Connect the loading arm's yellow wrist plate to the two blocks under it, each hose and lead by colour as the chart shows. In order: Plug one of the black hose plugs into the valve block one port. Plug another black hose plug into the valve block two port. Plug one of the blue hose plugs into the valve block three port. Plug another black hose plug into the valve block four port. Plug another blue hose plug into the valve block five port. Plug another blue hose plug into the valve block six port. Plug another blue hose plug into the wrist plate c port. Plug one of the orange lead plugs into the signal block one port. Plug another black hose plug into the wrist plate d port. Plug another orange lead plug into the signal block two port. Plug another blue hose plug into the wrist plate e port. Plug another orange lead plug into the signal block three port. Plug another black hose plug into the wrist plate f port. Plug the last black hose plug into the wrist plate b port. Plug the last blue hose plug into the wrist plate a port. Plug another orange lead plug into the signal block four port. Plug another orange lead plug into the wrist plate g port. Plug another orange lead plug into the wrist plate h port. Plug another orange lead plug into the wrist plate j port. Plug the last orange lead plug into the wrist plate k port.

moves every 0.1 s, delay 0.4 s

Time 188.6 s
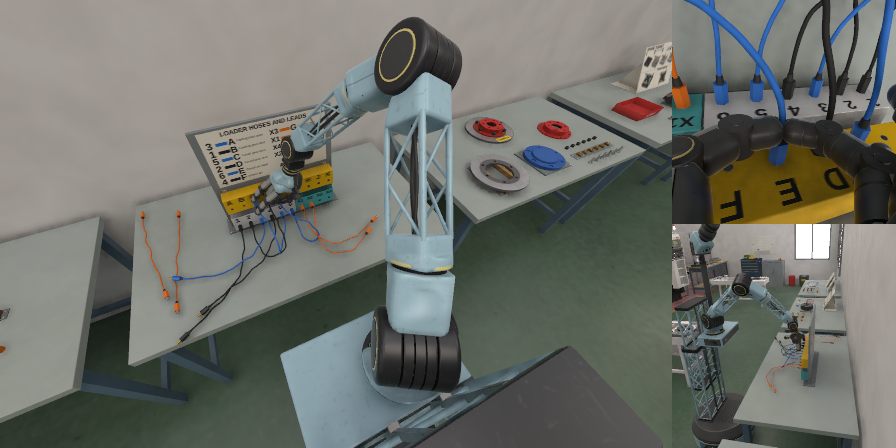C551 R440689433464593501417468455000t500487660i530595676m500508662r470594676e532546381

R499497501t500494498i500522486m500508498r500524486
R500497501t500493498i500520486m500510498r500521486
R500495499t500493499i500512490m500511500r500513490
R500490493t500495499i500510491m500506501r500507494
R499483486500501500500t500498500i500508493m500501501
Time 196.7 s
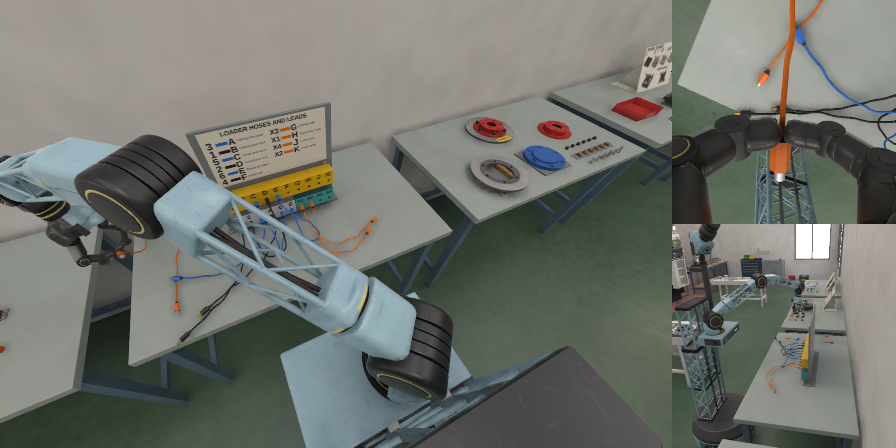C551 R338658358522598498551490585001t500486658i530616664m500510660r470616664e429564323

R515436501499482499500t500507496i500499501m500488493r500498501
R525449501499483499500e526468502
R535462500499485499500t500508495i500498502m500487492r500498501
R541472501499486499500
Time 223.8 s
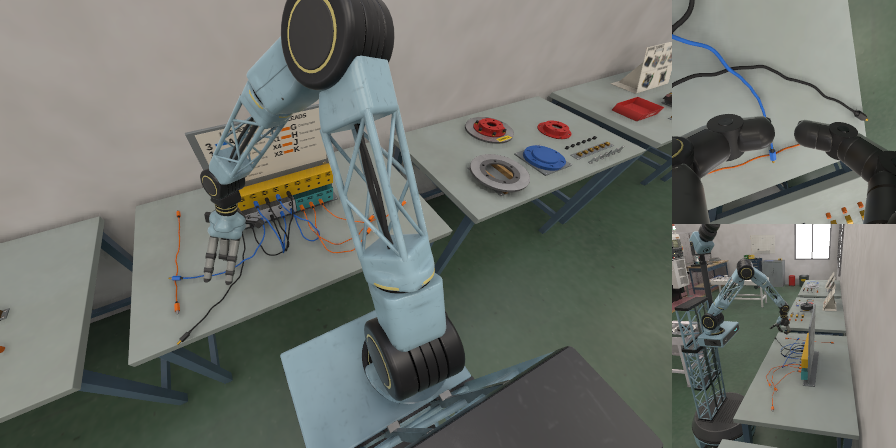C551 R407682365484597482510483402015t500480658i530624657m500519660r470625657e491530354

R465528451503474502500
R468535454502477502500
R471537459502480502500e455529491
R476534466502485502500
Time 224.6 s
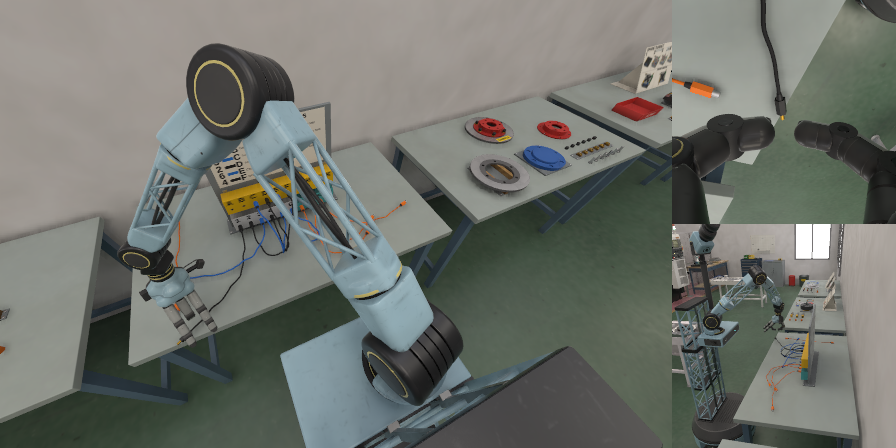C551 R377701324496599483577492436015t500480658i530624657m500518660r470625657e456549349

hold
R500500501
hold
hold
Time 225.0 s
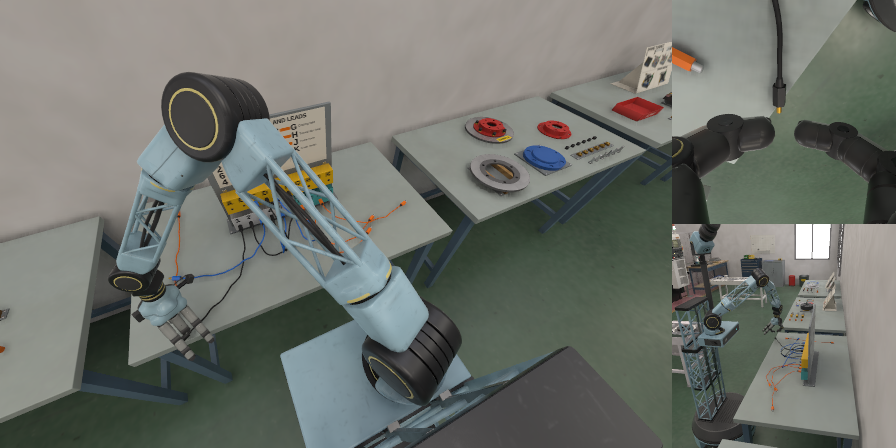C551 R374706319496599484581494442015t500480658i530624657m500518660r470625657e452552348

R499500501
hold
R500500501
hold
hold
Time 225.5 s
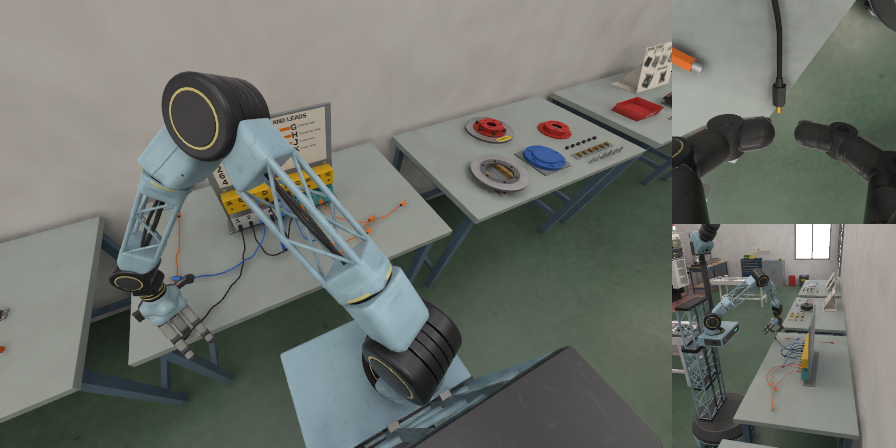C551 R374706319495599484581494441015t500480658i530624657m500518660r470625657e452552348

R501520500500498499500
R501539500500497499500
R501546499
R501538500
R501526499500500501500
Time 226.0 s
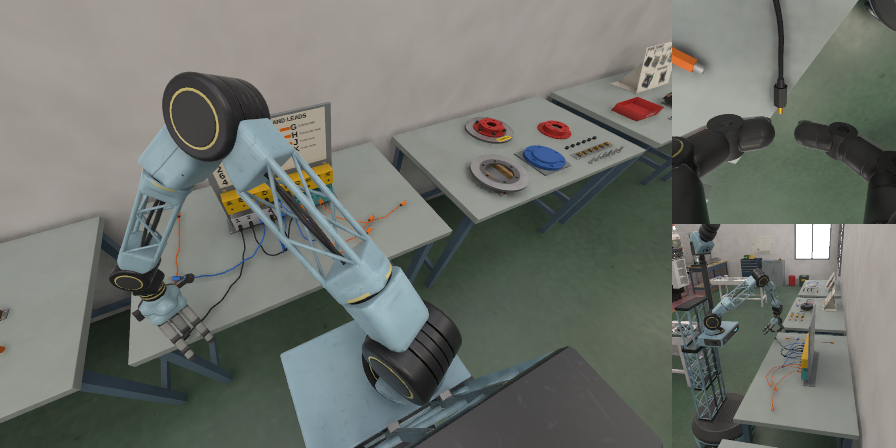C551 R373707320495599484581495442015t500480658i530624657m500518660r470625657e451554349

R500518500t500501500m500499500
R500510501t500505500m500496500
R501506500
R501502500m500496500
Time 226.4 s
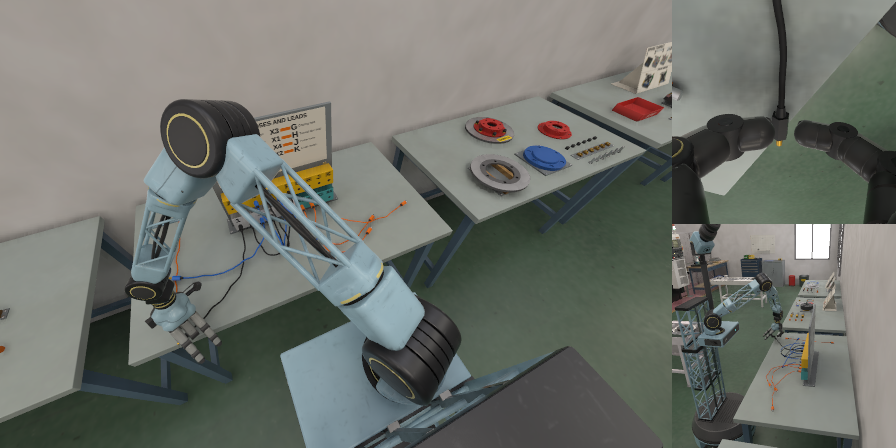C551 R374722320497599484582493444015t500480658i530624657m500518660r470625657e445563350

Rt500504500m500496500
Rm500496500
Rt500502499m500495498r500499500
Rt500507494i500494505m500485491r500496503
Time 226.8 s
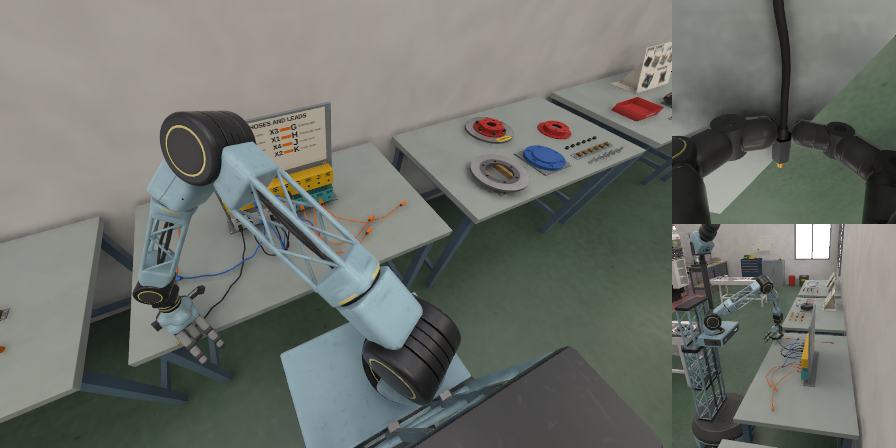C551 R374728320496599484582494444009t500483658i530624657m500516660r470625657e442567351

R500498500t500515490i500493506m500475483r500493506
R501495500t500517488i500492506m500473480r500492506
R502486503500501500500i500492506m500474482r500492506
R504477508500503501500t500514492i500492506m500478486r500492506
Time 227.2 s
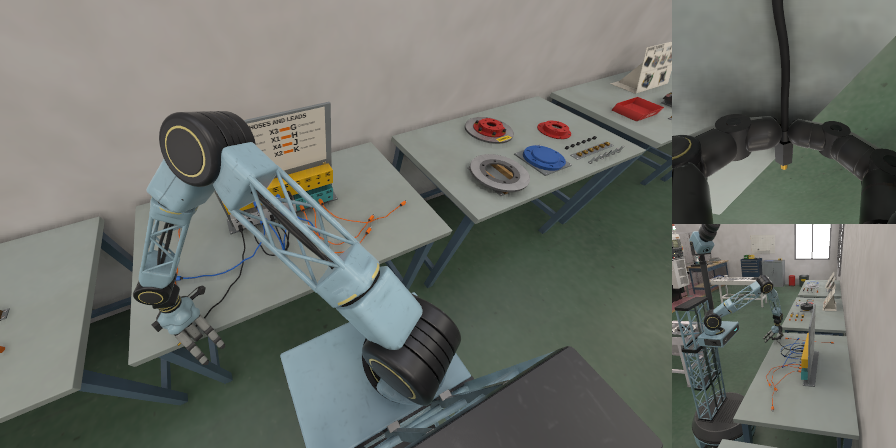C551 R374728320496599484582494444004t500486658i530624657m500513660r470624658e442567351

R509469520502511506500t500511494i500492505m500482490r500492505
R514465531504519511500t500508496i500492505m500486493r500492505
R518467539504525514500t500510495i500492505m500484491r500492505
R520472542504528515500i500492505m500483490r500492505
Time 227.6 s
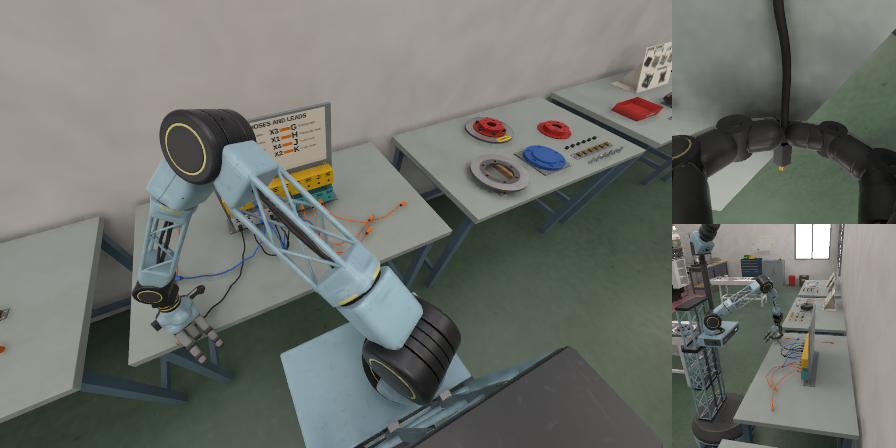C551 R375724320496599484582494443000t500487656i530615665m500511659r470615665e446563351

R519479539504526514500t500508496i500492504m500487493r500492504
R515482532504523512500t500506497i500498501m500490495r500498501
R514484531504521511500t500504498i500505497m500494497r500505497
R513484532505522510500t500503499i500511494m500495498r500511494
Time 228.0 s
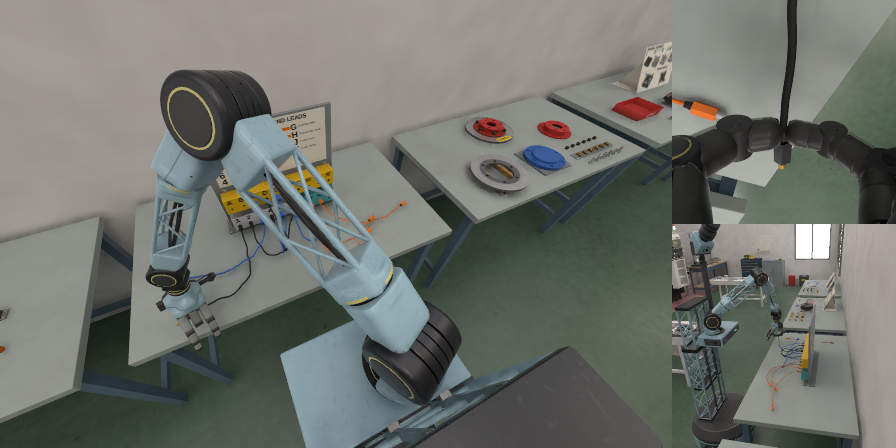C551 R379712332480597491566507425001t500487657i530606670m500511660r470607670e455548346

R514484531505523509500i500512493r500512493
R514483532505525508500i500510494r500510494
R515483535505528506500i500507495m500494497r500506496
R515482536505529505500r500504497
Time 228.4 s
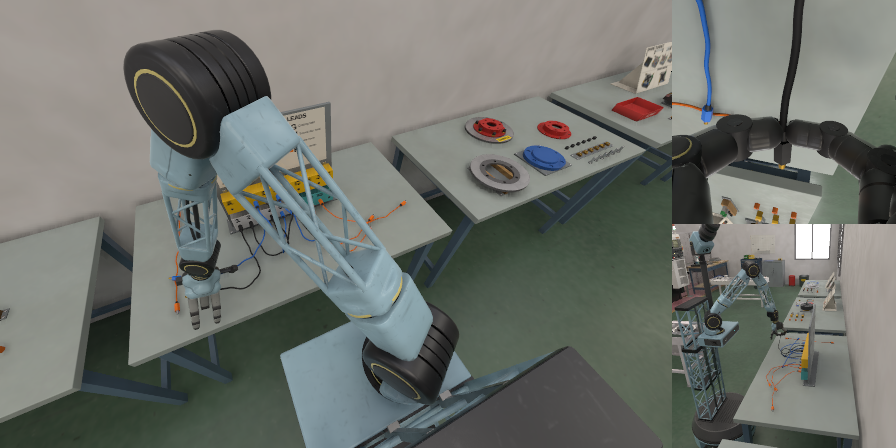C551 R386704348460591508529521407002t500487658i530603672m500512660r470604672e457534326

R515482535504529503500
R516483535504529501500
R516484535503529500500
R515484535501529497500
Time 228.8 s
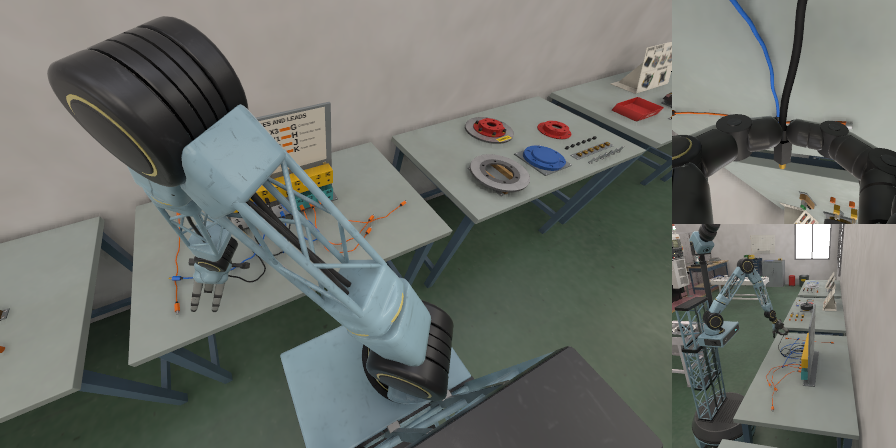C551 R392697361456586526495527404002t500486659i530614665m500512661r470615665e455531313

R516484537499530493500i500501499
R515484537496530490500
R514488535493528488500e469530482
R514492535490527488500e475526510
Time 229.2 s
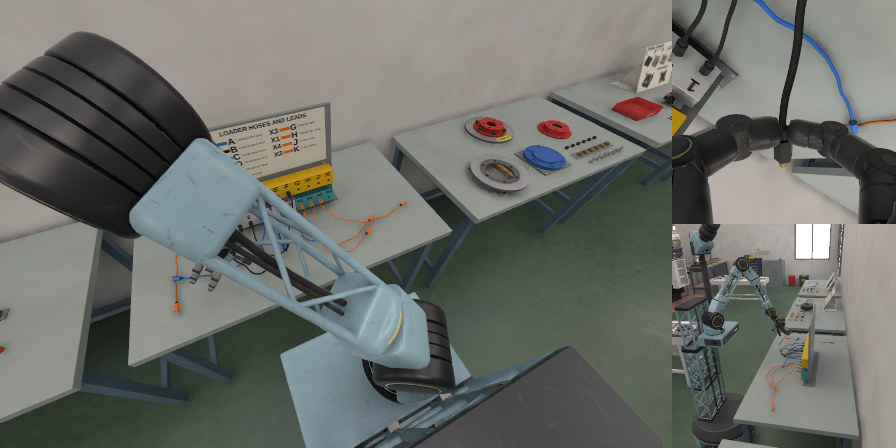C551 R399690376468583546456530415002t500486659i530616664m500512661r470617664e451531297

R517501540490525488500e477527532
R516515542490521490500e474534545
R510525540492516492500e475537546
R502522535e483531537
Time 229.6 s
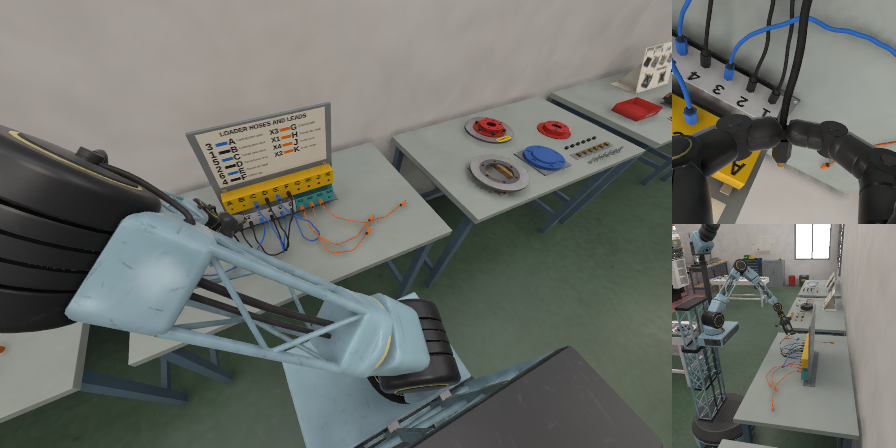C551 R406683392498588547428532438002t500486659i530617663m500512660r470617663e441539286

R498513524t500505497i500499501m500493496
R498505511m500492496r500499501
hold
Rt500506496i500498502m500491495r500498502
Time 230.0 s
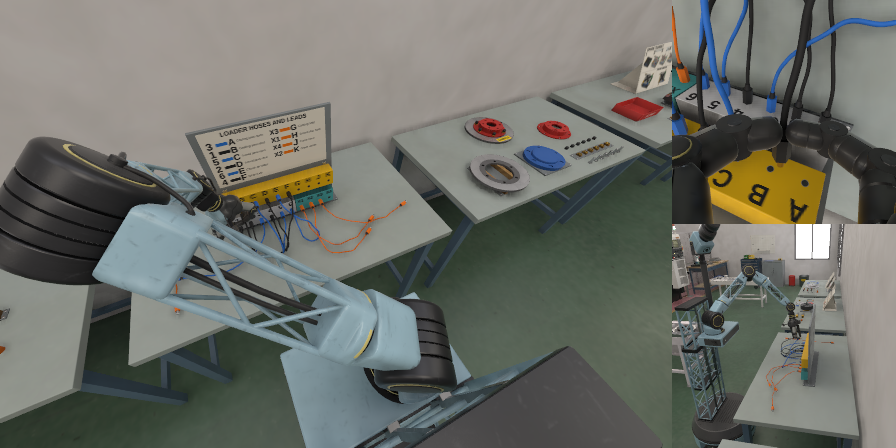C551 R413689410524592531416536459002t500486659i530617663m500512660r470617663e430555305

hold
Rt500507496i500497502m500489494r500499500
Ri500498501r500502498
R499499498t500508495i500498501m500488493r500502499
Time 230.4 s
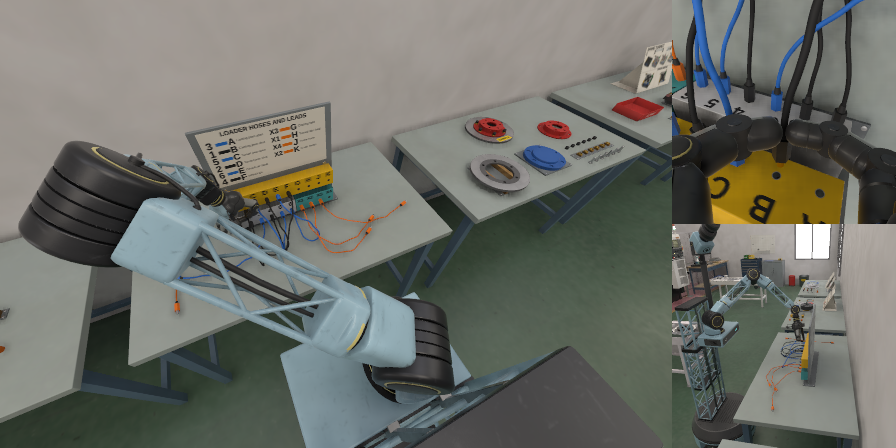C551 R412691415525592531416536459002t500486659i530616664m500511660r470616664e429557308

Ri500498501m500487493r500497502
hold
Rt500509495i500498501m500486492r500496502
Rt500510494i500499501m500485491r500497502
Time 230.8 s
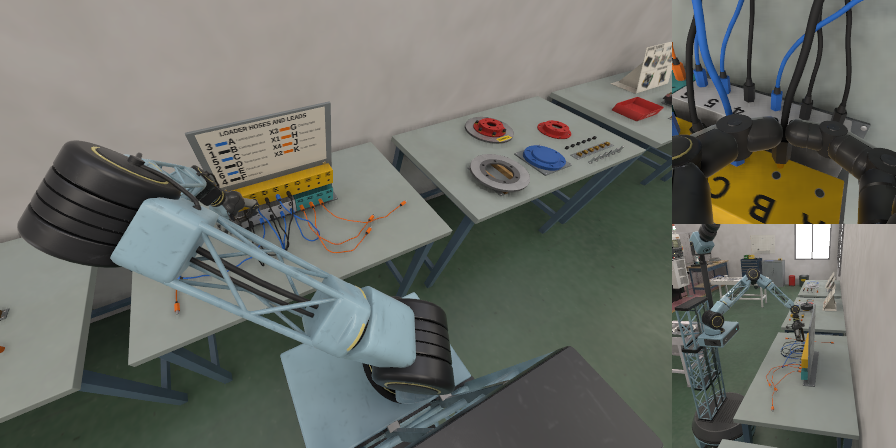C551 R412691414524592531416536459001t500487658i530613666m500511660r470616664e429557307

hold
R501499502498501499500t500511493i500498501m500484490r500497502
R501497504497502499500
R500497506497502499500t500511493i500498502m500482489
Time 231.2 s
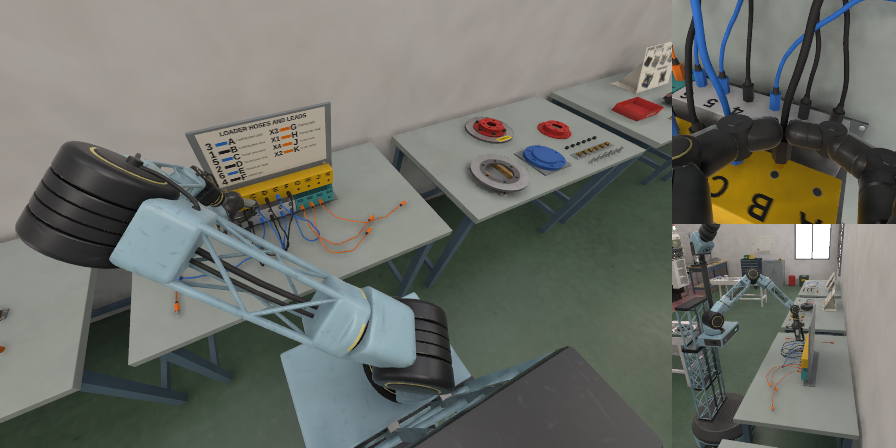C551 R412691414524592531416536459001t500487658i530611667m500511660r470612667e429557307

R500498506498501499500t500512493i500498501r500498501
R499499506
R498500505t500513492i500497501m500480488r500498501
R498500504
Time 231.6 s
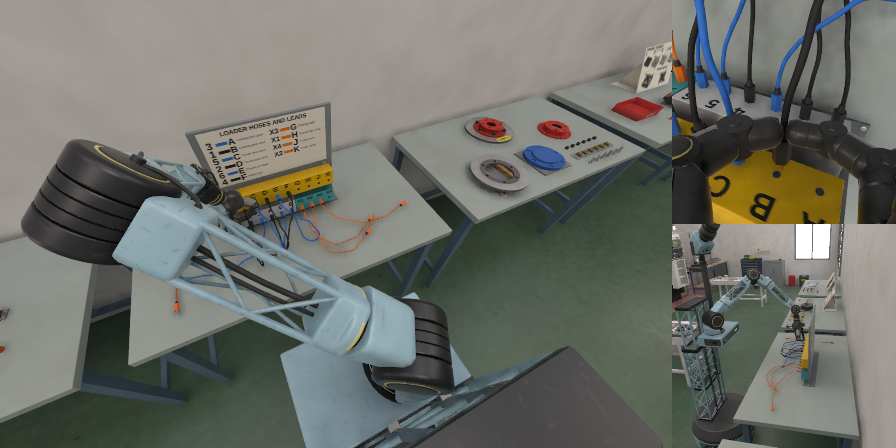C551 R412690415526592528416536459001t500487658i530609668m500511660r470609669e429557310

R498500505t500513491i500499501m500479486r500498501
R497499504503497502500
R496498504506493503500t500514490i500498502m500477485r500498502
R495496508505494503500
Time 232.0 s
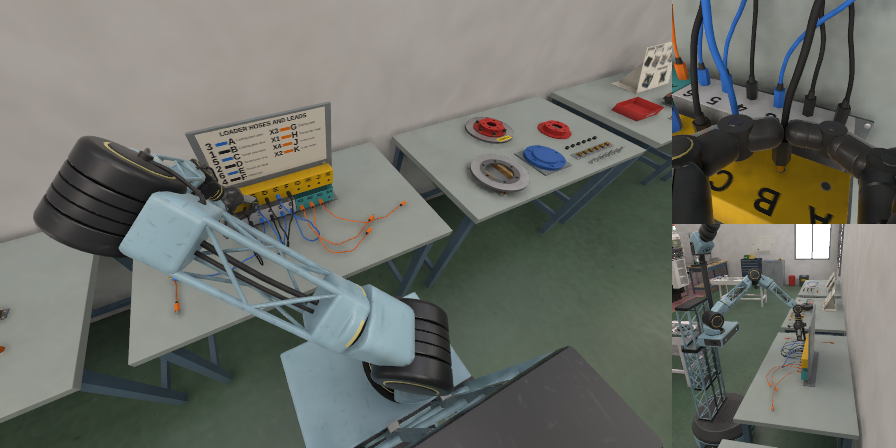C551 R411690417527593527416536459000t500487658i530606670m500511660r470607670e429558312

R493497513t500515490i500497502m500476484r500497502
R491498516
R488497517t500516489i500498501m500475483
R488494518t500517488i500498501m500474482r500498501
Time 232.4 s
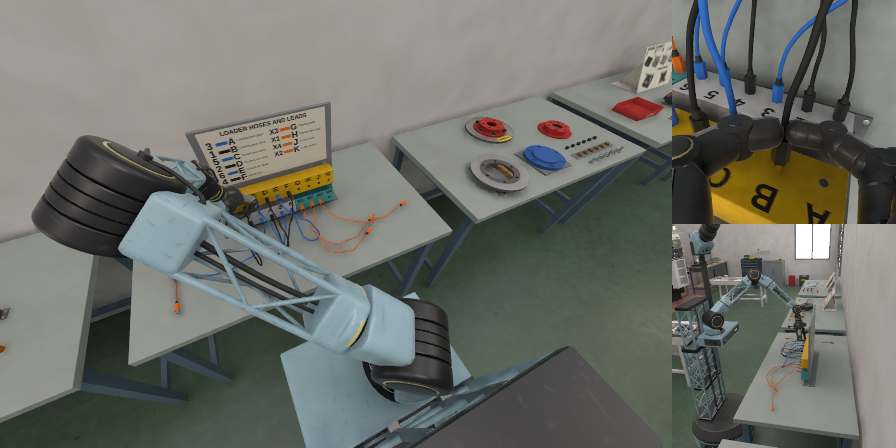C551 R411690418524592531417536457000t500487658i530606671m500511660r470606670e429557311

R489492518
R490493518t500518488i500498501m500473481r500498501
R490495518
R491495516t500518487i500497501m500471479r500497501
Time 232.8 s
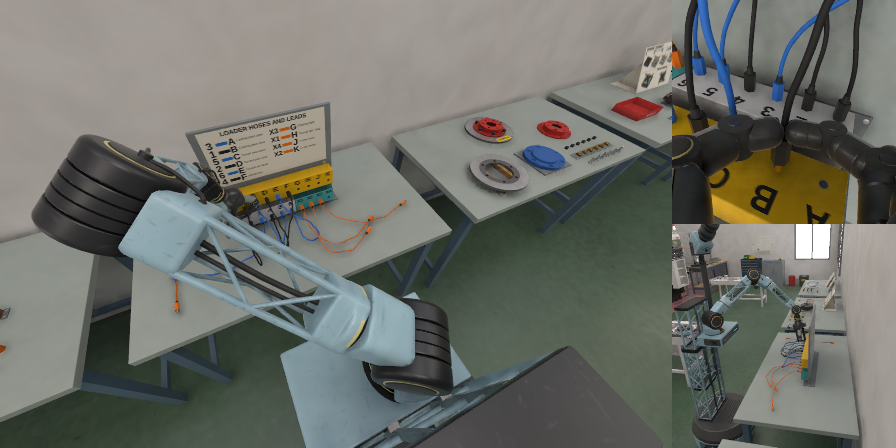C551 R411691419523592532417536456000t500487659i530603673m500511660r470603673e429558312

R491494512
R491493511t500519486i500497501m500470477r500497501
hold
R490494511t500520485i500498501m500469476r500498501e497503500
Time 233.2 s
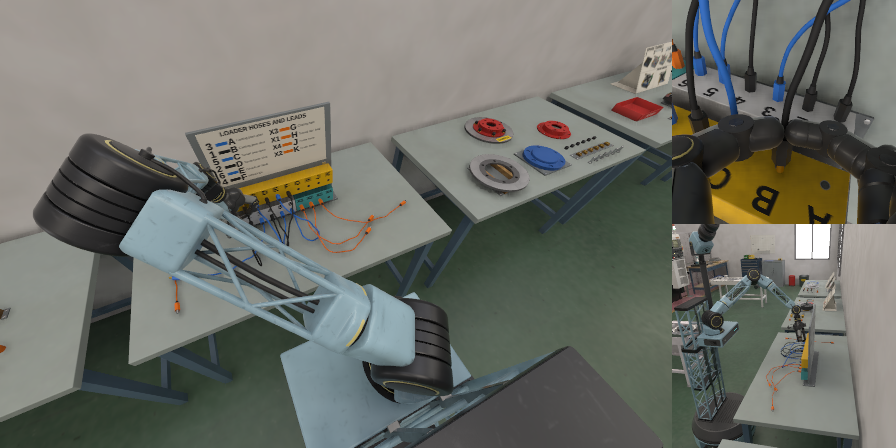C551 R411691420523592532417536456000t500488659i530601673m500511661r470601673e429557313

Re497503500
Rt500521485i500498501m500468475r500498501
R491495512
R492495510
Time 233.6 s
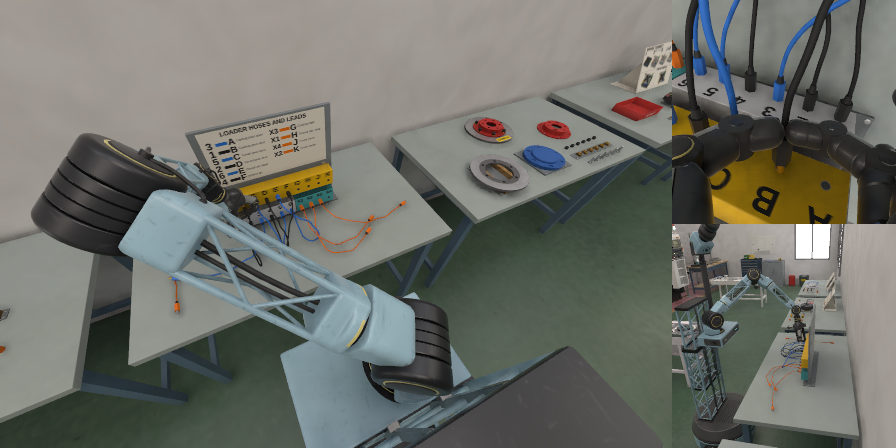C551 R411691419523592532418536456000t500488659i530598675m500511661r470598674e429557312

R494495505
R497495499
R500496494
R504497489i500498501r500499501
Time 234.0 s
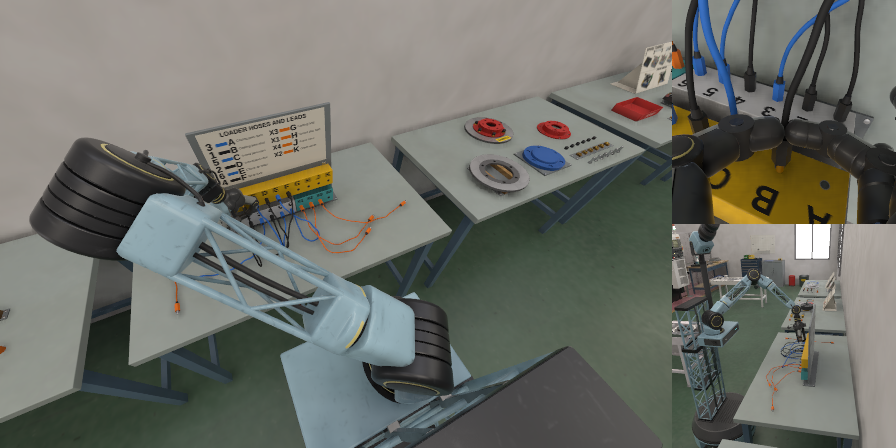C551 R411691419523592532417536456000t500488659i530596675m500511661r470596675e428558311

R505499488
R504500491
hold
R502500499
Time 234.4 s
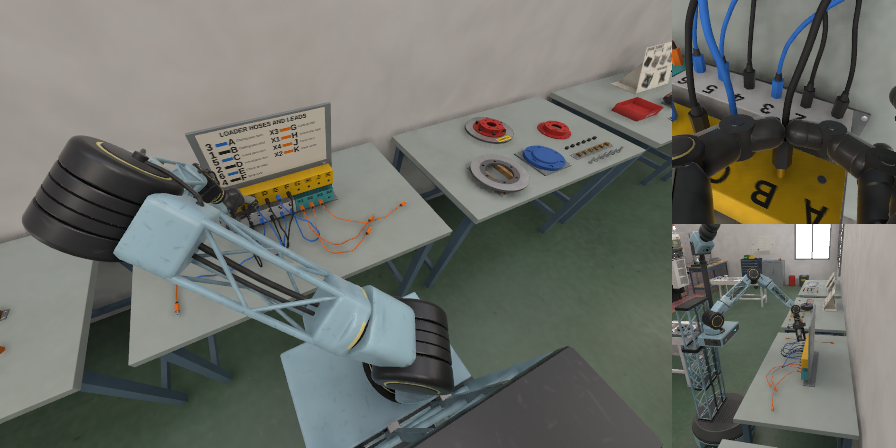C551 R411690416522592533417535456000t500489658i530596675m500511661r470596675e430555308

hold
R501499500
hold
hold
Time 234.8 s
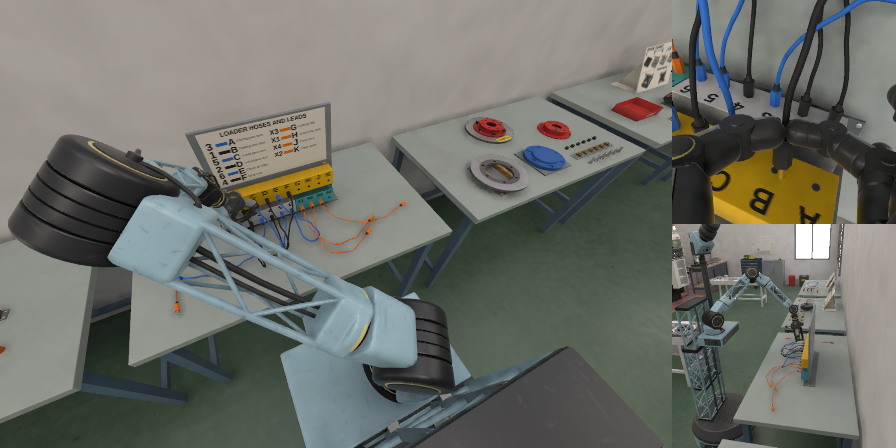C551 R412690413521592533418535456000t500489658i530594676m500511661r470595676e431554306

hold
R501499501
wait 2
R500500500
hold
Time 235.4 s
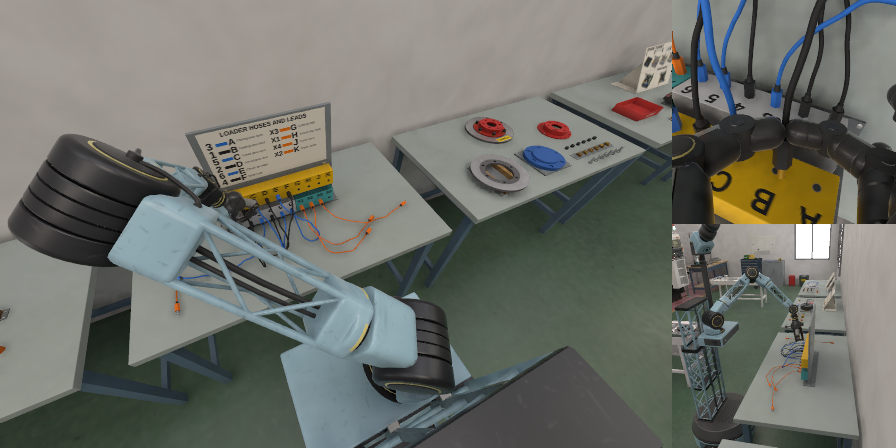C551 R413690413522592533418535456000t500489658i530594676m500511661r470595676e431554306

R500501501499502497500
R500503503496505493500
R498505505495506491500
R499505506495507491500
R499504505495506492500
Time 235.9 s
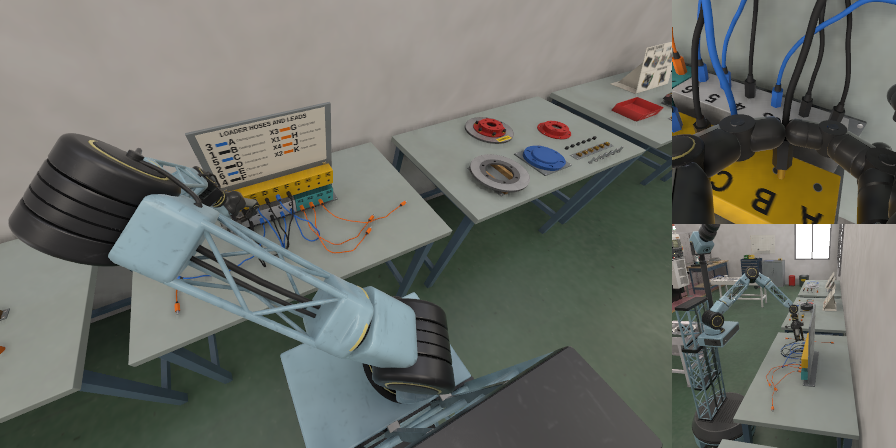C551 R413690414522592533418536456000t500489658i530594676m500511661r470595676e431554306

R499503506496505493500
R498502507497504496500
R498501506499502498500
R498500506
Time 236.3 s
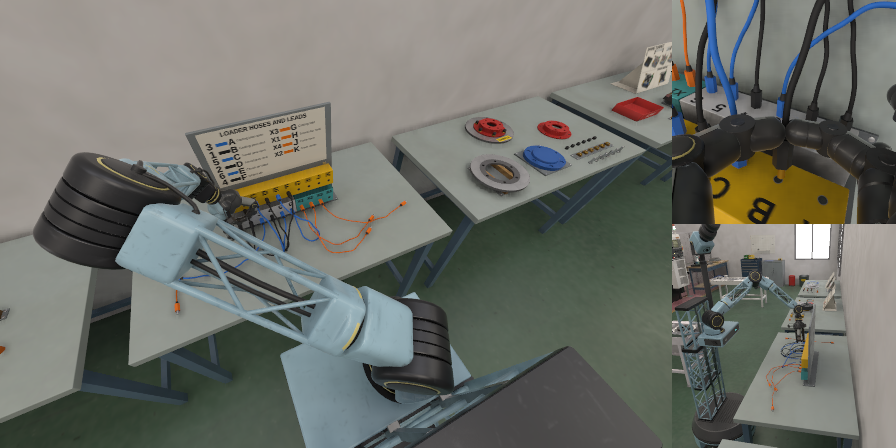C551 R413691415536590524419543461000t500489658i530594676m500511661r470595676e426562310

R498500505e498505501
R498497503503497503500e502494493
R497494501507493508500
R497491499509491510500
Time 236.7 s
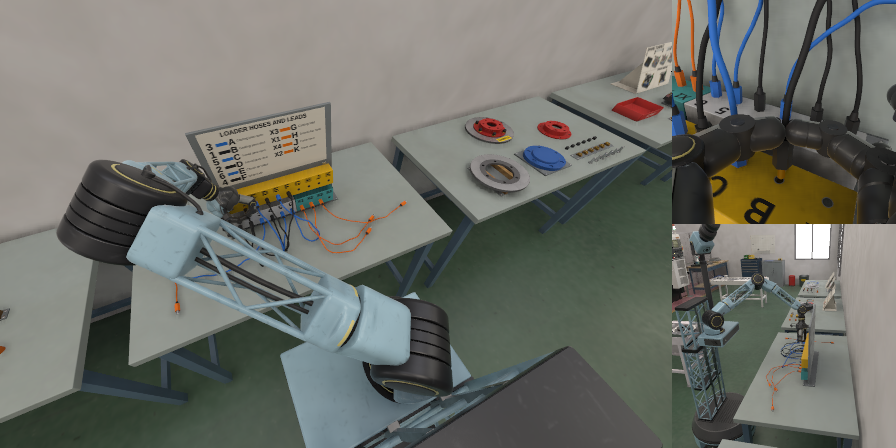C551 R412692418542589520419546462000t500489658i530594676m500511661r470595676e423568315

R496490499510491510500
R496492500510491511500
R497493501509491511500t500522484m500467474
R497495503503495506500
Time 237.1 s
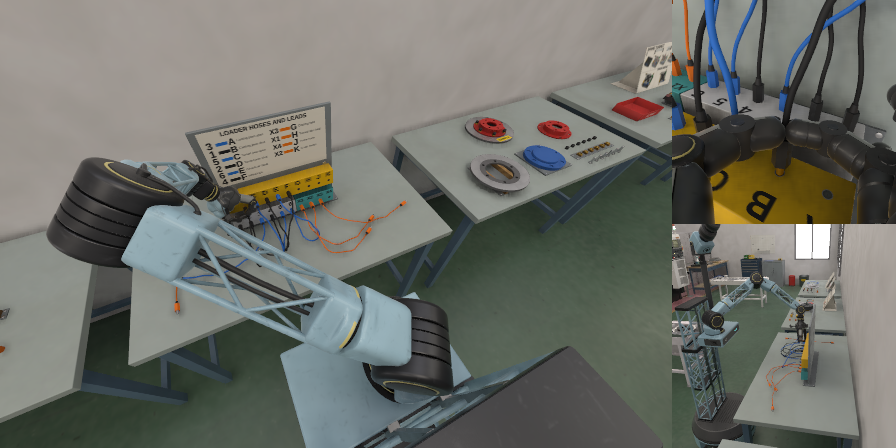C551 R411691419533590529419542460000t500488659i530594676m500511661r470595676e425563311

R497498505495500499500e501502510
R495499508494502497500e497508513
R494498509e498506510
R494497509
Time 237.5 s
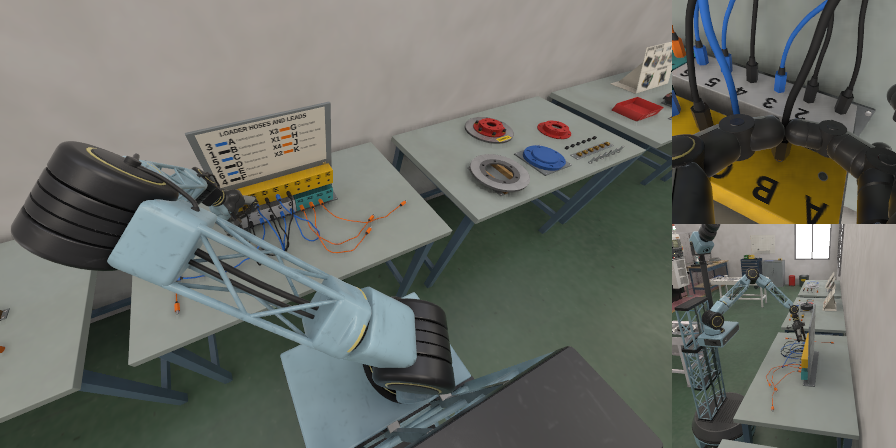C551 R411689418519590540418537456000t500488660i530594676m500511661r470595676e429556306

R492498510
R493497511
R496494508
R497496509
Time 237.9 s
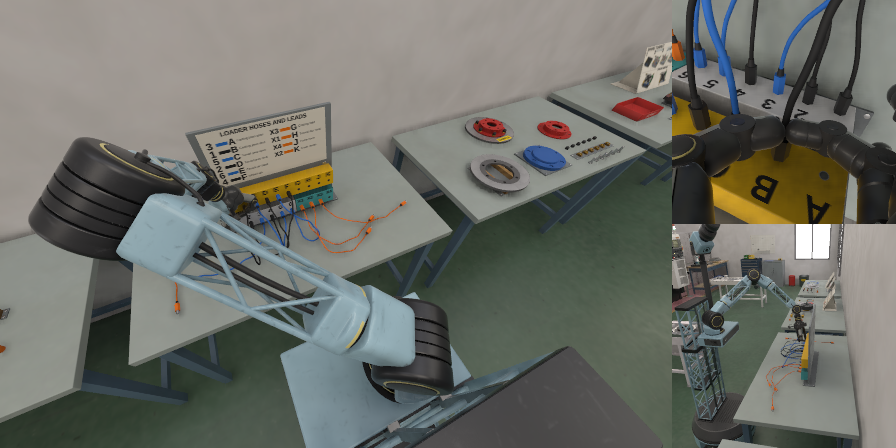C551 R410690420523592533418536455000t500488660i530594676m500511661r470595676e429557311

R498498509
R498498506
R498498503
R499499502
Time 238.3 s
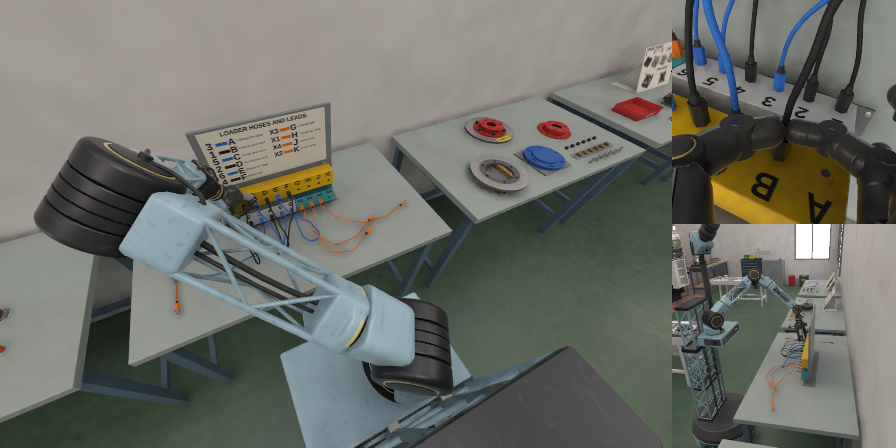C551 R410690421523592533418536455000t500488660i530594676m500511661r470595676e429558312

hold
R499498503
R498498502
Rm500466474
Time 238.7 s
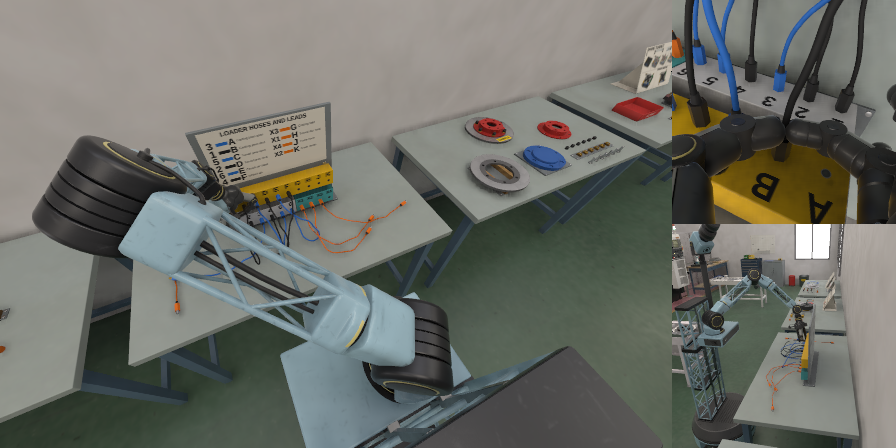C551 R410690421522592533418536455000t500489660i530594676m500511661r470595676e429558311

Rt500517486i500506497m500472479r500505497
R499498501t500505494i500519490m500488491r500517491
R499498500t500494498i500520489m500503498r500522487
Rt500492498i500520487m500507499r500520486
R500498499t500492499i500513490m500508500r500514489
R501498498500500500500t500493499i500510491m500506500r500510492
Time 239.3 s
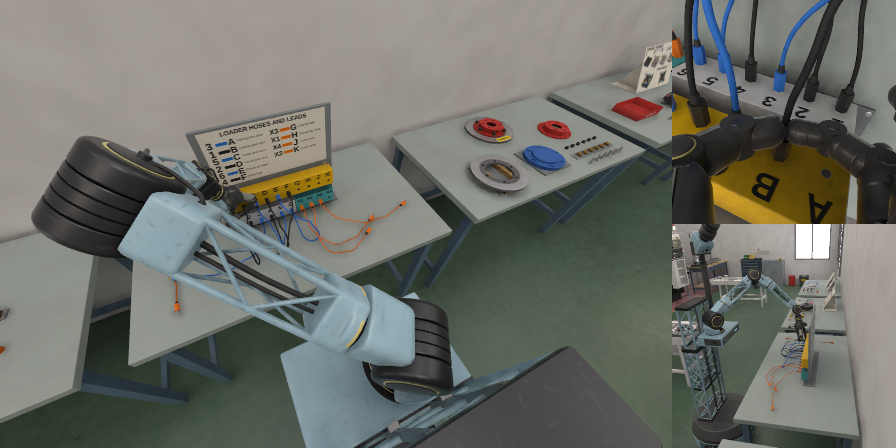C551 R410690421522592533418536455000t500488660i530597675m500511661r470597675e429558311

R501491493t500496500m500502500
R499483487t500499500
R493480472499496501500t500501500m500499500
R486483458498491503500
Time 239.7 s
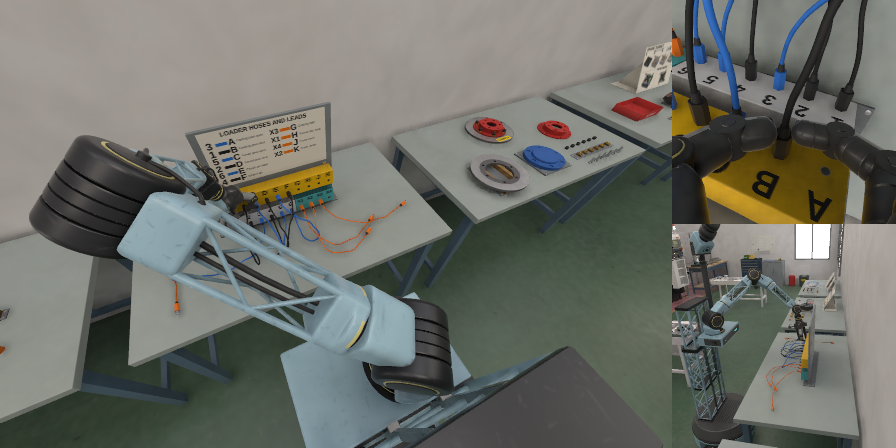C551 R410689420522591534418536455013t500481658i530620661m500518660r470621660e429557311

R472488452496484505500e520471478
R460494454494480506500e519476490
R450499460492477506500e517482505
R445502463491475506500
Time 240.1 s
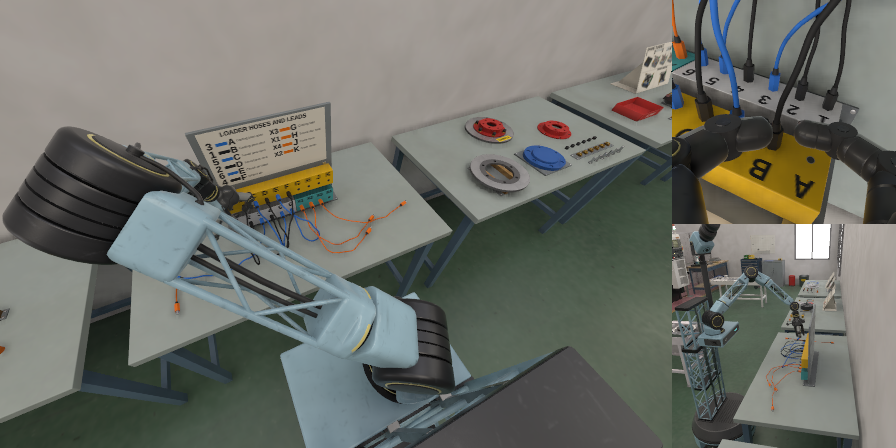C551 R408683412519592534420535452016t500479657i530624657m500518660r470625657e432552305

R443504465490473506500
R443507467489472506500
R444515470489472505500e501510538
R447524472489473504500e493521539
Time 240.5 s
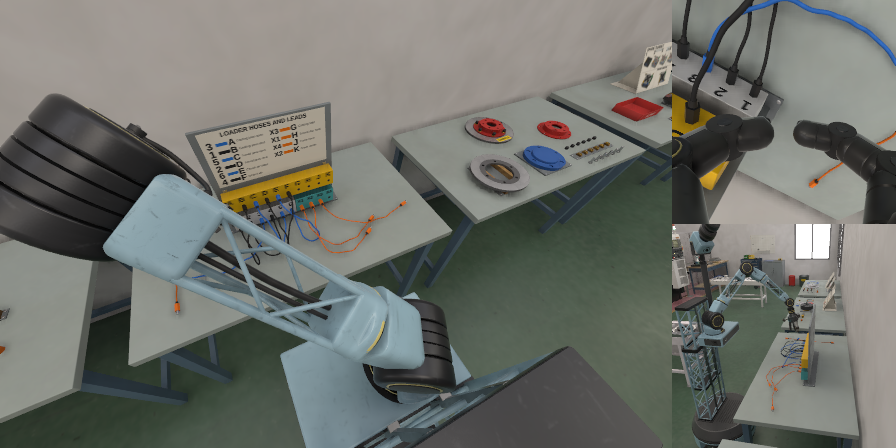C551 R390681393502596529436523427015t500480657i530624657m500518660r470625657e440542300

R452536474489475503500e486531540
R459543478490478502500
R469543484492484502500
R478537489494489502500
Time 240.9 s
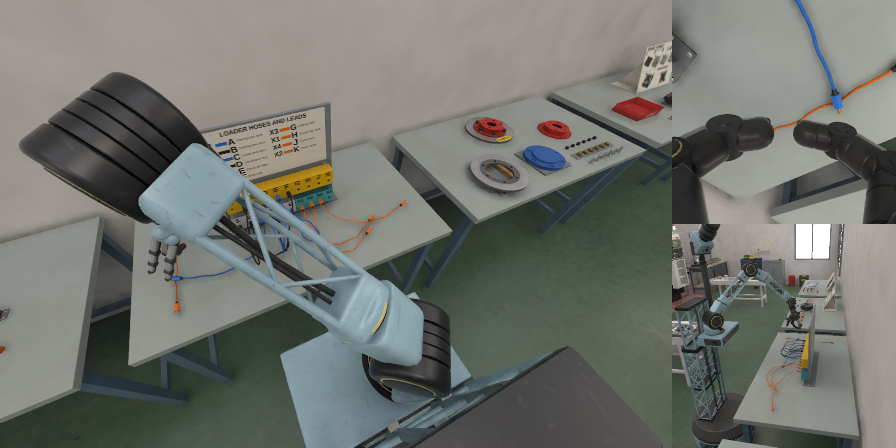C551 R366686379488598513469508405015t500480657i530624657m500518660r470625657e442542312

R488523494
R496510498498498501500
hold
R501500500
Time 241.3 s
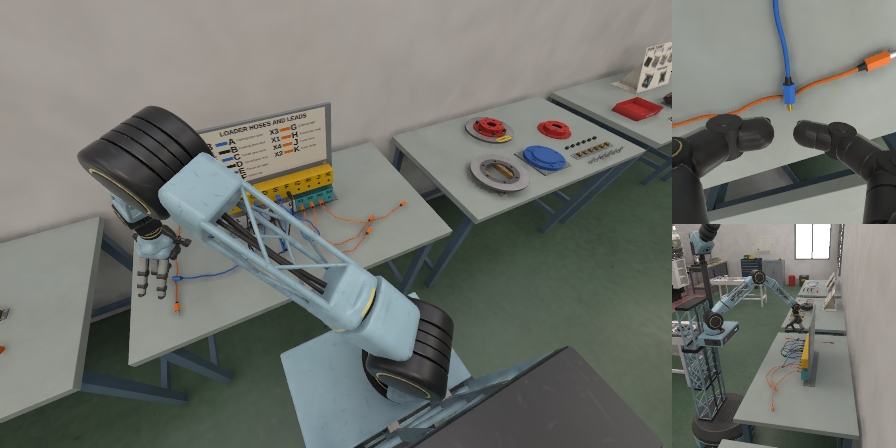C551 R349704370485599496497495400015t500480657i530624657m500518660r470625657e434559328

hold
R500500500
R501507500500498502500
R504526500500495505500
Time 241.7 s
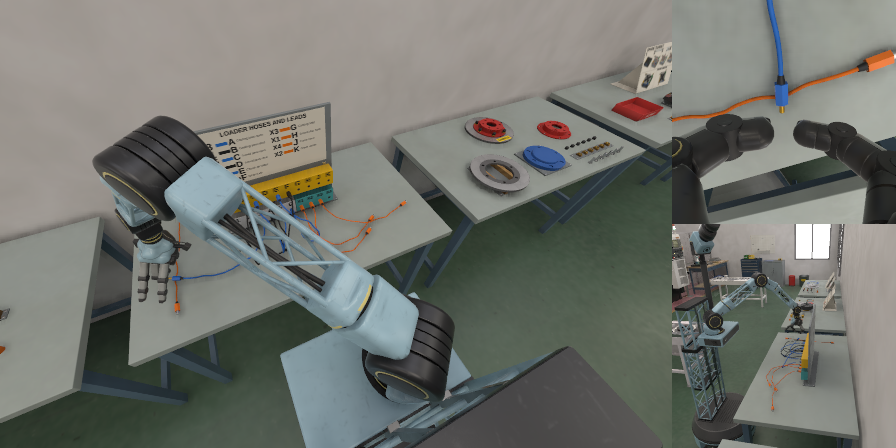C551 R348706369485599494499494400015t500480657i530624657m500518660r470625657e433561329

R506540500500494507500e502516524
R504542501500496505500e498520520
R502534500e494520512
R500525500
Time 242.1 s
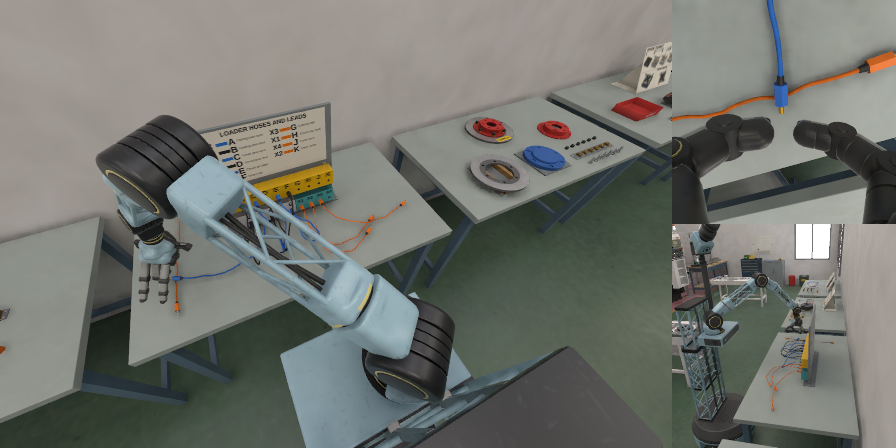C551 R348709369483598494502494400015t500480657i530624657m500518660r470625657e433562331

R500516499t500502500m500498500
R501509501t500504500m500495500
R501504501
Rt500504500m500495500
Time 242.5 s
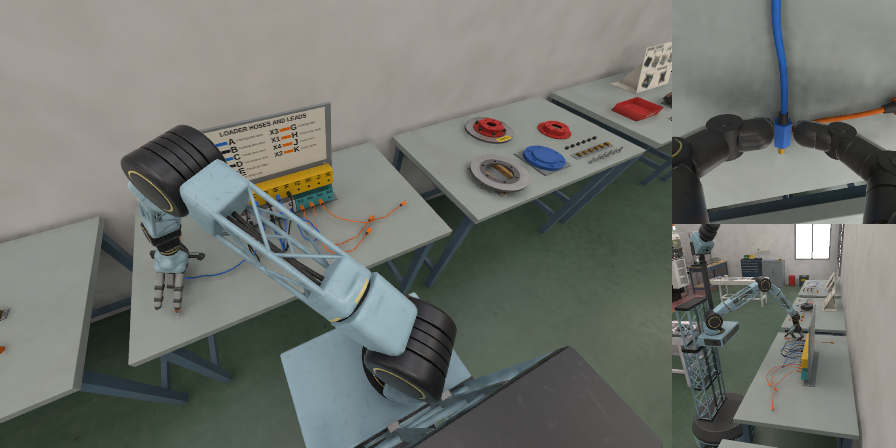C551 R349725369478597493507494400015t500480657i530624657m500518660r470625657e432569338

Rt500504500m500495500
R500500499m500495500
Rt500500499i500500501m500497498
Rt500509495i500498502m500484490r500497503
